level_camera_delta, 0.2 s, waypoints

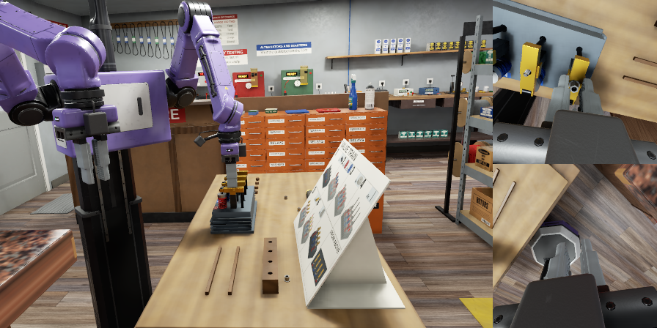R -283 165 625, 0 100 0, -69 0 -72, 18. L -57 310 1017, 0 100 0, 2 0 -100, 16. Base. Camera 474, -1 25 97, 100 5 0

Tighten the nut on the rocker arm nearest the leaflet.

R500500500 L500500500499500500484 B500500500
